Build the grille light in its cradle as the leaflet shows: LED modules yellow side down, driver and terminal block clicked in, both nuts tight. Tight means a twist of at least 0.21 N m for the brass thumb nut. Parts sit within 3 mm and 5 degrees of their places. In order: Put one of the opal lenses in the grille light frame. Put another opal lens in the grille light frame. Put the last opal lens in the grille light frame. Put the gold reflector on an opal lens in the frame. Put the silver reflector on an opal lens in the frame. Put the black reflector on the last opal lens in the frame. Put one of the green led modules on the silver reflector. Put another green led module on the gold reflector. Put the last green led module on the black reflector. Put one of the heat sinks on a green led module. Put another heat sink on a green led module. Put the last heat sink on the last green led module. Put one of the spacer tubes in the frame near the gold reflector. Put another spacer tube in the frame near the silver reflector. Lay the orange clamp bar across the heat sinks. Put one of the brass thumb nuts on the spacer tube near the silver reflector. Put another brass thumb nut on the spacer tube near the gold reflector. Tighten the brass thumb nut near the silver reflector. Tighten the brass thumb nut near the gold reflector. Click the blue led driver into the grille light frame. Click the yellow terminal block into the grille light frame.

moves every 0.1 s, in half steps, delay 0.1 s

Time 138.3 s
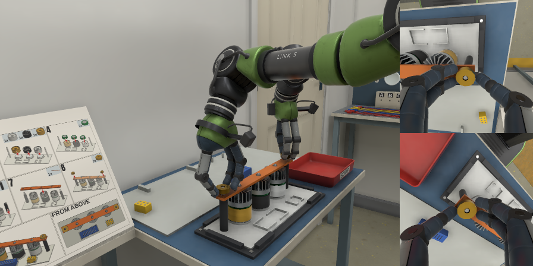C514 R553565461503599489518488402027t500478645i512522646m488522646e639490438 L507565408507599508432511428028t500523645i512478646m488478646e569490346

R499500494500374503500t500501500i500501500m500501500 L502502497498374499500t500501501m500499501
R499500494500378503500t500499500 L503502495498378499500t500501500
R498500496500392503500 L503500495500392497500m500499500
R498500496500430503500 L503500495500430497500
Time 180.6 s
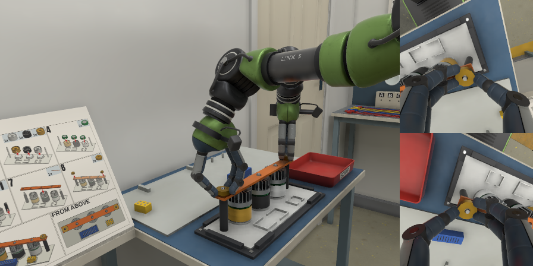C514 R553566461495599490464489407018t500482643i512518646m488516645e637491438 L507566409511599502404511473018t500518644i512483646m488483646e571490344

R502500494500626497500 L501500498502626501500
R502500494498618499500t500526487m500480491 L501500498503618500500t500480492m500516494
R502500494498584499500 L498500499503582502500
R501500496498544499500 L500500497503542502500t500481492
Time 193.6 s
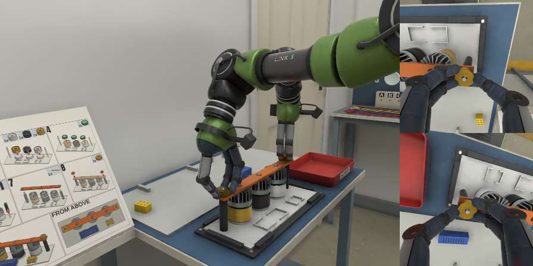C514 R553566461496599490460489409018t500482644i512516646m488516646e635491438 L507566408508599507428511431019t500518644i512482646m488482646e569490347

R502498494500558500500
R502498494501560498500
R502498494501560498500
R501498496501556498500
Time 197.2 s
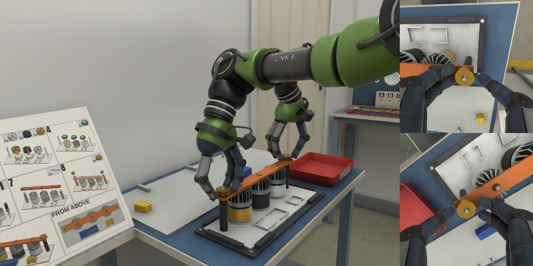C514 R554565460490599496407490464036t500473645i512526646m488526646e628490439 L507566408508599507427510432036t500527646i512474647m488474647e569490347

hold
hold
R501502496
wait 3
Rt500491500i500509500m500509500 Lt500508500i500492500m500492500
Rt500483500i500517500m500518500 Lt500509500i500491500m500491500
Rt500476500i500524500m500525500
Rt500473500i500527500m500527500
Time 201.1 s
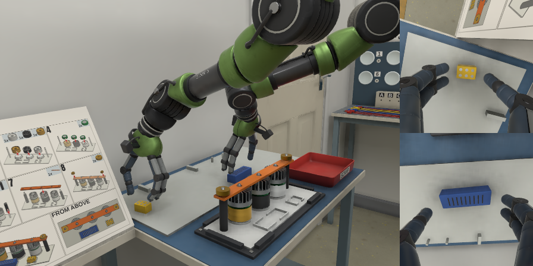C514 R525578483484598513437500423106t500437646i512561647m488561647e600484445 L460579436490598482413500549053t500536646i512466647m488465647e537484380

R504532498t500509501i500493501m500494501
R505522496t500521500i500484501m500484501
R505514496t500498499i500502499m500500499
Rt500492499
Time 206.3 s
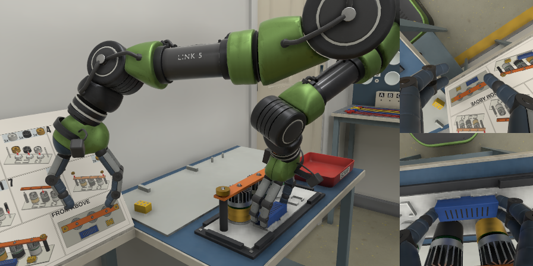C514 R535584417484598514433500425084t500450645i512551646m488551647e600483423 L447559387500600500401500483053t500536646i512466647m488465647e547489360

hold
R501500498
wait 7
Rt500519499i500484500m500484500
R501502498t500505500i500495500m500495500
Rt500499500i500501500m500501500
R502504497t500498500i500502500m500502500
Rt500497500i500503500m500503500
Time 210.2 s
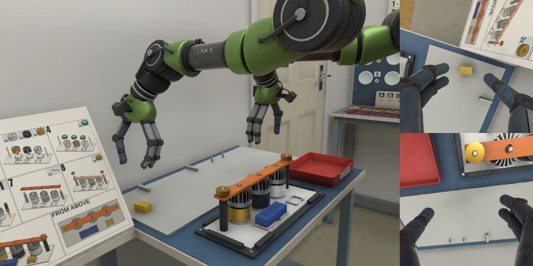C514 R543556480497600502432500427101t500440645i512558646m488558647e619489442 L459559433490598481412500548053t500536646i512466647m488465647e543487373

R516512605496500495500 L508604513
R512520572498500496500 L505580503
R508522540 L504552498
R504516515 L503524495
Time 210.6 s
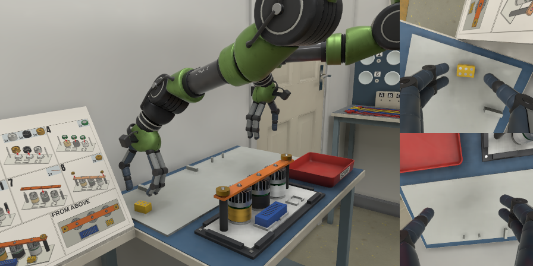C514 R546558497500600500431500427101t500440645i512558646m488558647e614488447 L460577437490598481413501549053t500536646i512466647m488465647e538484380

hold
hold
hold
hold
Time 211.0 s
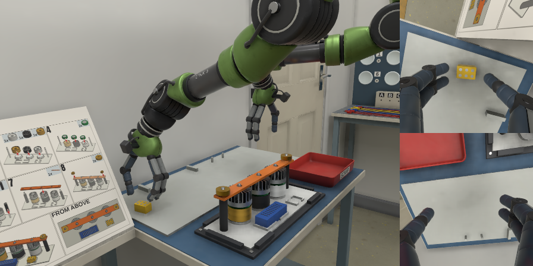C514 R546560499500600500431500427101t500440645i512558646m488558647e613488448 L460579436490598482413500549053t500536646i512466647m488465647e537483381

L501512496t500499500m500501500
L501526496t500493498i500505499m500505499
L502532494499500502500t500496500i500503500m500504500
L502530494t500492498i500507499m500507499
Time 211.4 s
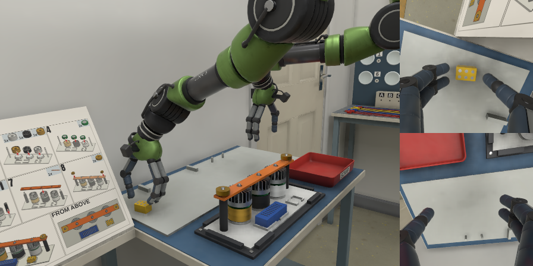C514 R546560499500600500431500427101t500440645i512558646m488558647e613487448 L460582437490598482413500549048t500532645i512468646m488468647e536483382

L505520493t500500501i500501500m500501500
L505510493t500502500m500499500
Lt500503501
hold
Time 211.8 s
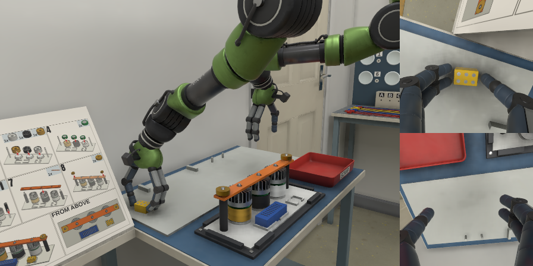C514 R546560499500600500431500427101t500440645i512558646m488558647e613488448 L460586437490598481413500549044t500531645i512470646m488470646e532480385

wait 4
L504492491
hold
hold
hold
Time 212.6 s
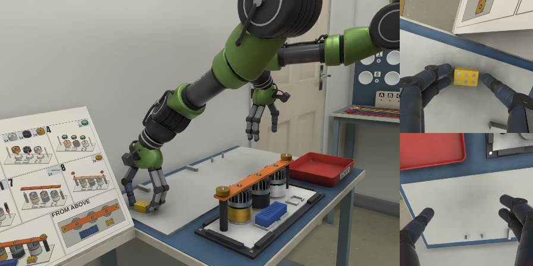C514 R546560499500600500431500427101t500440645i512558646m488558647e613488448 L460586436490598481413500549046t500532646i512470646m488469646e533480385

Lt500496500i500504500m500504500
Lt500488500i500511500m500512500
Lt500496499i500503500m500503500
Lt500498500i500501500m500502500
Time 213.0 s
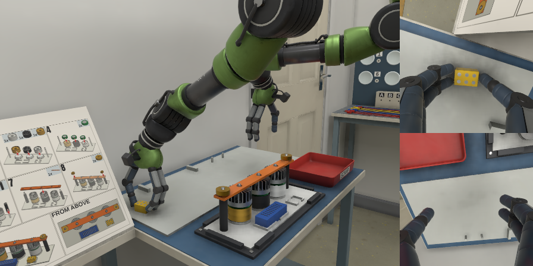C514 R546560499500600500431500427101t500440645i512558646m488558647e613488448 L460586436490598481413500549034t500526646i512475646m488475647e533480385

Lt500495498i500503499m500503499
Lt500488497i500509498m500509498
Lt500482494i500513496m500514496
Lt500483494i500514496m500514496
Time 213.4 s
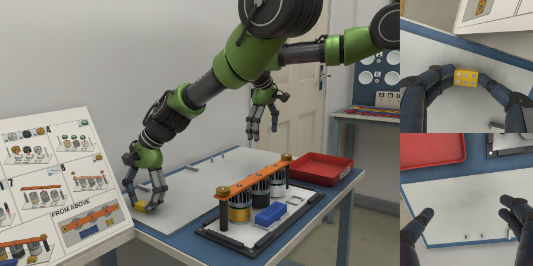C514 R546560499500600500431500427101t500440645i512558646m488558647e613488448 L460586436490598481413500549032t500524645i512475646m488475646e533480385

R501500498 L503492492m500514496
R508498506500502500500 L503482492
R517496517500504500500 L506470495
R535492537500506500500 L525450496503494500500t500485495
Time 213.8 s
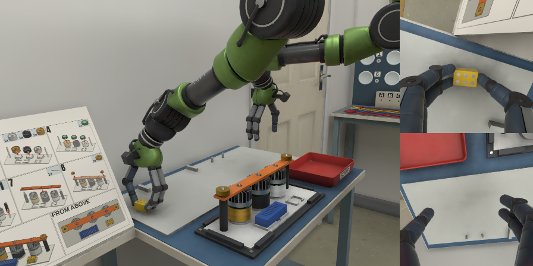C514 R546559500500600500431500428101t500440645i512558646m488558647e613488448 L460585436489598481413500549031t500523644i512475646m488475646e533481385

R551488556500508500500 L550434496503488500500
R563488567500510500500 L580428498503478500500
R563494570501510498500 L602432498504466498500
R549506552501508498500 L616442499504458498500
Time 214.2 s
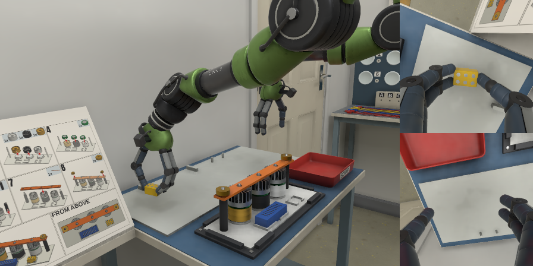C514 R555558510500600500427500431101t500440645i512558646m488558647e616488449 L469573437491598482409499541031t500523644i512475646m488475646e543486377

R531514532 L620452500504454498500
R514514512 L623458499503454500500
L626464499503454500500
L629466498502452497500
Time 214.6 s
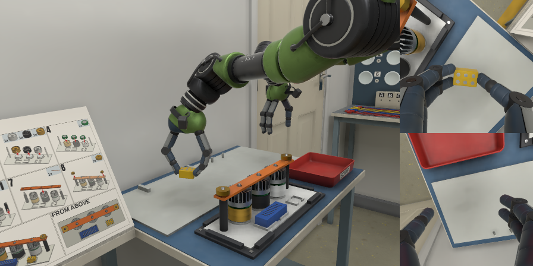C514 R560560516500600500426500433101t500440645i512558646m488558647e617488451 L491564437496599483401499515031t500523644i512475646m488475646e554489369

L629468498502452497500
L630468499500452497500
L630470499500452497500
L631476502500452497500
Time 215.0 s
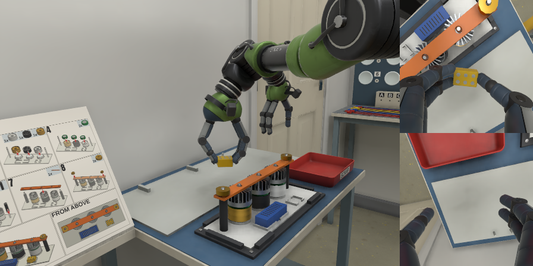C514 R560560516501600500426500433101t500440645i512558646m488558647e617488451 L513558438501599485401499486031t500523644i512475646m488475646e559490365

L632486500498452496500
L630504499498454496500
L626526499498454496500
L612556498496452495500
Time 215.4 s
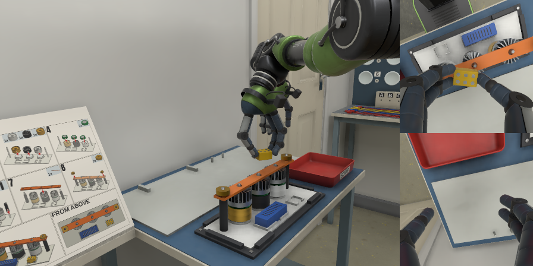C514 R560560516501600500426500433101t500440645i512558646m488558647e617488451 L536556438507599486409500459031t500523644i512475646m488475646e561490365

L593582500496452495500
L566600500495454497500
L540602499495456497500
L520584497497464498500
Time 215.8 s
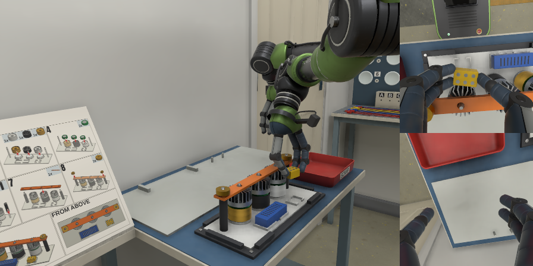C514 R560560516501600500426500433101t500440645i512558646m488558647e617488451 L552571439512598486424500435031t500523644i512475646m488475646e562489372

L508558496500476497500
L503530495501488498500
hold
L501502496500498500500
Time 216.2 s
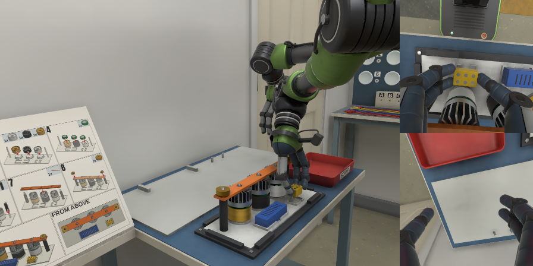C514 R560560516501600500426500433101t500440645i512558646m488558647e617488451 L553580439516598487434501425031t500523644i512475646m488475646e561488379

hold
L501500498
hold
hold
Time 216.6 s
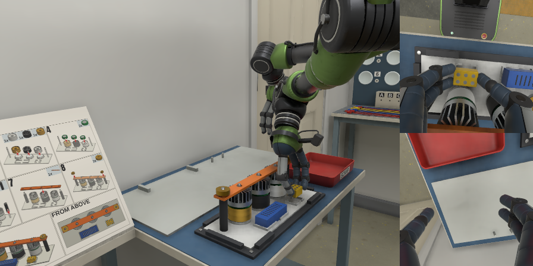C514 R560560516501600500426500433101t500440645i512558646m488558647e617488451 L553580439516598487434500425031t500523644i512475646m488475646e561487379

L501504496
L501508496500498500500
L501510496
L501510496500498500500
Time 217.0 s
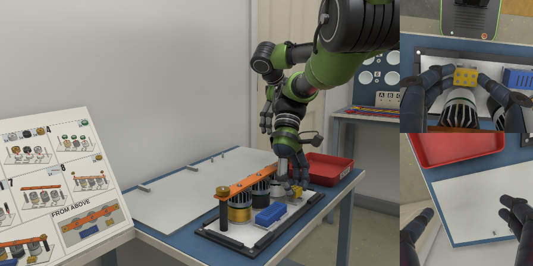C514 R560560516501600500426500433101t500440645i512558646m488558647e617488451 L553581439516598487435500424031t500523644i512475646m488475646e561487380

L501512496
L502514497
L502516497
L502516497
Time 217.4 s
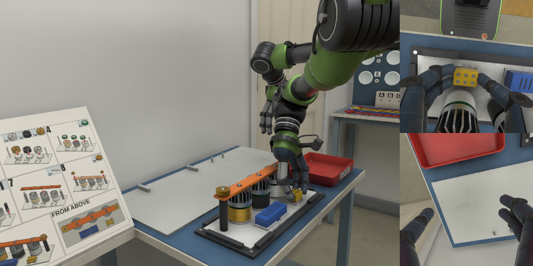C514 R560560516501600500426500433101t500440645i512558646m488558647e617488451 L554583439516598487435500424031t500523644i512475646m488475646e561487381

L501512496
hold
hold
hold
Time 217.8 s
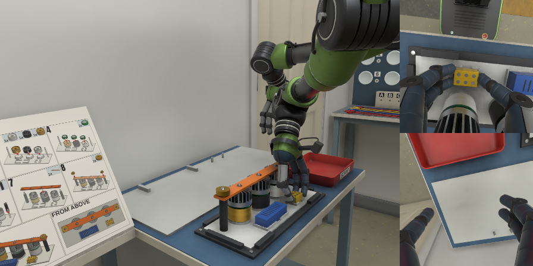C514 R560560516501600500426500433101t500440645i512558646m488558647e617488451 L554585439516598487435501424031t500524645i512476646m488476646e561486382

L500500497
hold
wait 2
L501498496500500500500
hold
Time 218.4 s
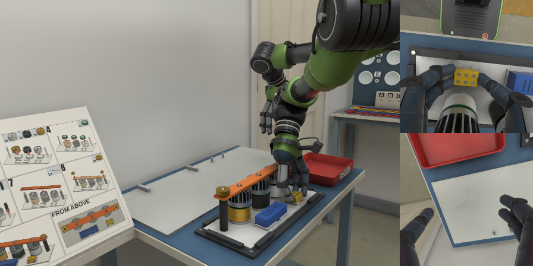C514 R560560516501600500426500433101t500440645i512558646m488558647e617488451 L554585439516598487435501424030t500524645i512476646m488477646e561487382

hold
hold
Lt500485496m500511497
L501502496t500493498i500506498m500505498
Lt500501500i500499500m500499500
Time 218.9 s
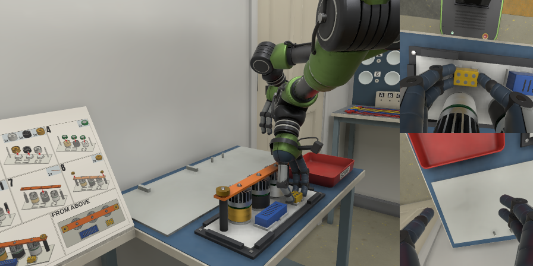C514 R560560516501600500426500433101t500440645i512558646m488558647e617488451 L554585439517598487435501424030t500524645i512476646m488477646e561487381

L501504498t500502500i500498500m500498500
Lt500503500i500497500m500497500
Lt500503500i500496500m500495501
Lt500505500i500496500m500493501
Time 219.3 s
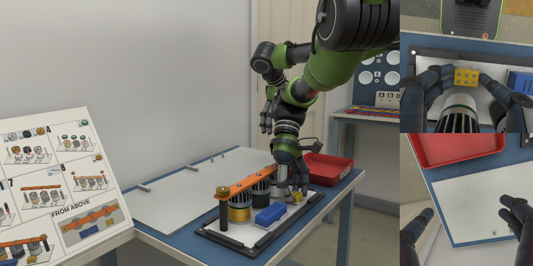C514 R560560516501600500426500433101t500440645i512558646m488558647e617488451 L554585439516598487435501424034t500526645i512474646m488476645e561487382

Lm500493501
Li500498500
hold
hold
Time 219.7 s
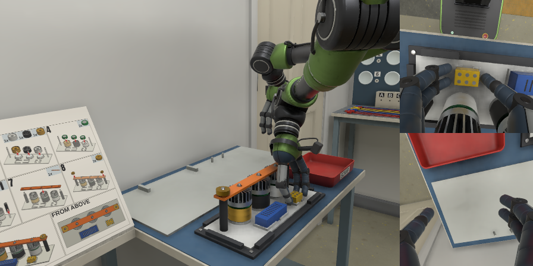C514 R560560516501600500426500433101t500440645i512558646m488558647e617488451 L554585439516598487435501424045t500531645i512470646m488469646e561486382

L501494496t500501500
L501482496
L494460488502500501500m500501500
L486434475503502502500
L477418459505508503500
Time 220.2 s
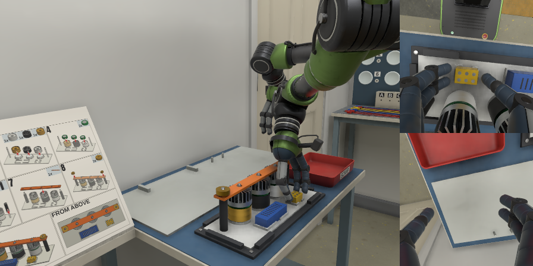C514 R560560516501600500426500433101t500440645i512558646m488558647e617488451 L553582439516598487435501424046t500532645i512470646m488468646e561487380

L473414449508514506500
L469416444509518509500
L466416441510520510500
L466418441510522510500
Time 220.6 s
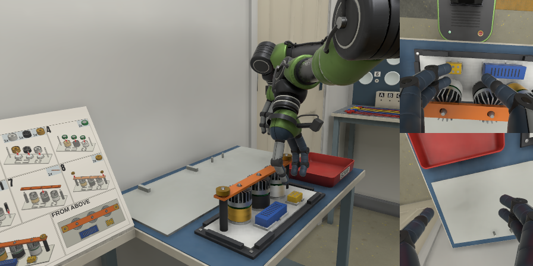C514 R560560516501600500426500433101t500440645i512558646m488558647e617488451 L549567432512599491430502429046t500532645i512470646m488469646e562490363

L464418440512522511500
L462420439511522513500
L461422438509520511500
L466438444507518510500
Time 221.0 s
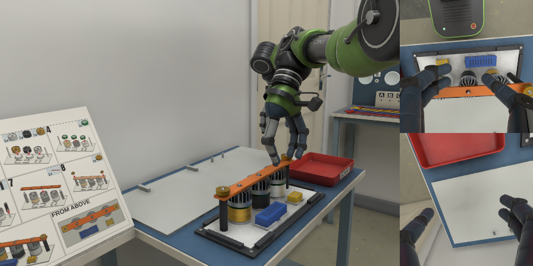C514 R560560516501600500426500433101t500440645i512558646m488558647e617488451 L542552422505600497421502439046t500532645i512470646m488469646e563490346

L475464455504514508500
L485484472503508507500
hold
hold
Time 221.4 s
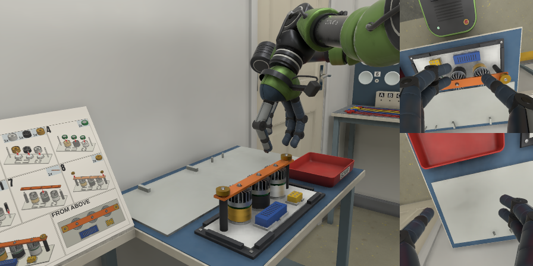C514 R560560516501600500426500433101t500440645i512558646m488558647e617488451 L537544414500600500416500446046t500532645i512470646m488469646e565488335

L501502496500500500500
hold
hold
hold
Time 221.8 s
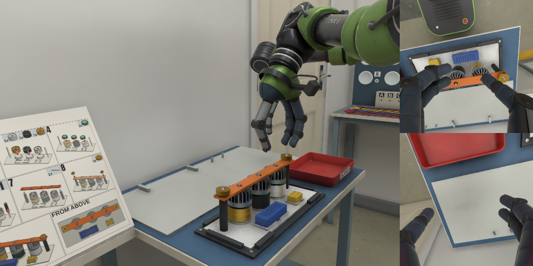C514 R560560516501600500426500433101t500440645i512558646m488558647e617488451 L537544414500600500416500446046t500532645i512470646m488469646e565488335

hold
hold
hold
hold
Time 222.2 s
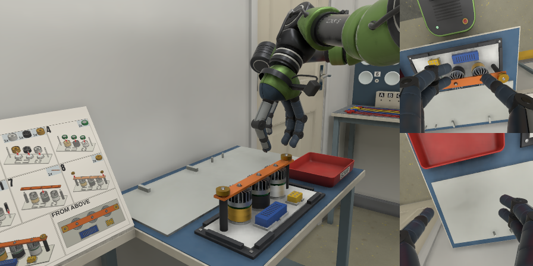C514 R560560516501600500426500433101t500440645i512558646m488558647e617488451 L537544414500600500416500446046t500532645i512470646m488469646e565488335

hold
hold
hold
hold
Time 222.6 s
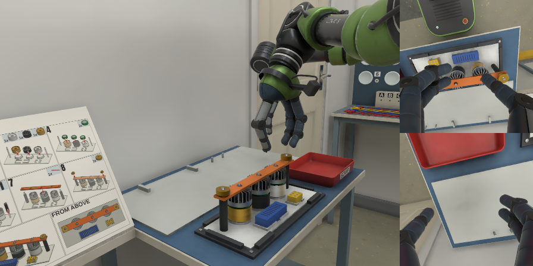C514 R560560516501600500426500433101t500440645i512558646m488558647e617488451 L537544414500600500416500446046t500532645i512470646m488469646e565488335

done
